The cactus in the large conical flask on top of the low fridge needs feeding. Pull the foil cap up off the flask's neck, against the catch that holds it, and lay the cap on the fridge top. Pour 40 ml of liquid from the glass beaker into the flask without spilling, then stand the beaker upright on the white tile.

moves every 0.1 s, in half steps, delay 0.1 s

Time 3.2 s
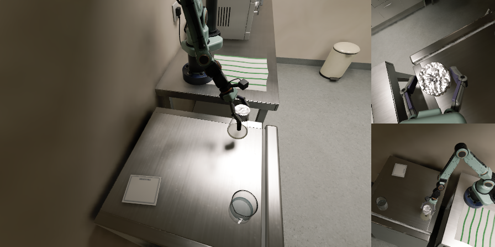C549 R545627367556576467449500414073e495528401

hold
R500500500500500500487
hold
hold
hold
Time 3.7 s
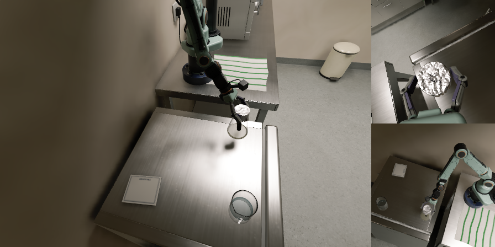C549 R545627367556576467449500414064e495528400

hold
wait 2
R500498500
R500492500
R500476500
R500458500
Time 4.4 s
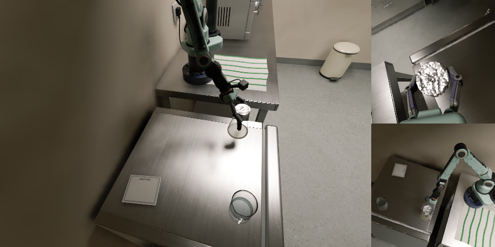C549 R545626367556576467449500414061e495527401

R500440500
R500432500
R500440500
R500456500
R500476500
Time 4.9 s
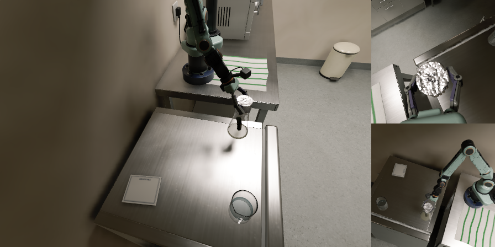C549 R545614367556576467449500414062e496517410

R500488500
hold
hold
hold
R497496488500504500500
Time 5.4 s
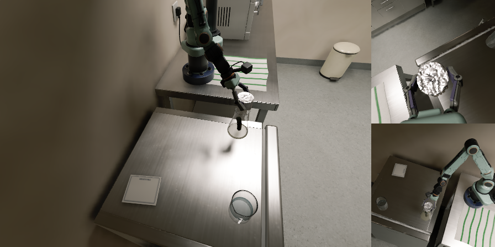C549 R545612367556576467449500414061e497516412

R493494469500508500500
R488492437500516500500
R485498411500522500500
R481516395500526500500
R478536389500528500500
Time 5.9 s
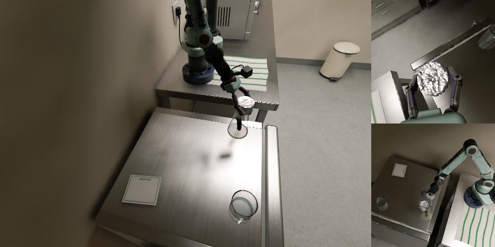C549 R543611355552577462441500419061e497519408

R478560392498530501500
R480578400498532501500
R483594412498532501500
R486604425500532500500
R488612440500530500500
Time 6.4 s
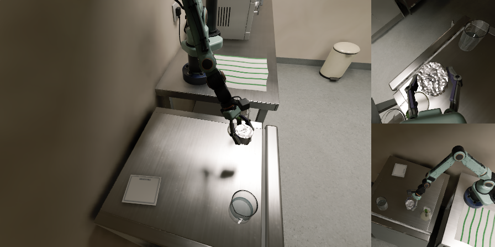C549 R539626334542577452425500434061e498537394

R490614455500528500500
R493604472498522501500
R498586485498514501500
R499558494498508501500
R499534498500504500522
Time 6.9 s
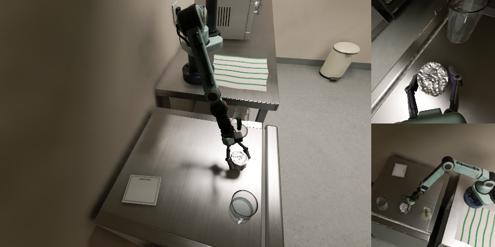C549 R537648326534577445415500448061e501555387

hold
hold
hold
hold
hold
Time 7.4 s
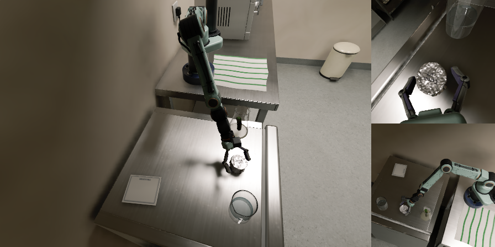C549 R537651326533577445414500449083e501556386

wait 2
R500486500
R501468497500500500505
R498440485499504498500
R498420469496510498508
R493414441493518497500
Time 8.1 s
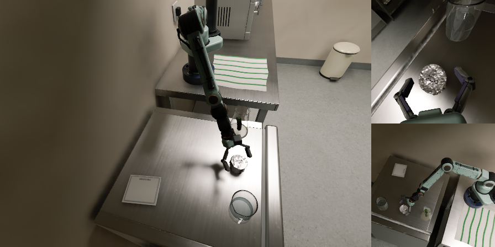C549 R537642323532576443413500451092e500550388

R490420417493524497500
R488434393491528496500
R486446383491530496500
R487460380489530497500
R486470387489528497500
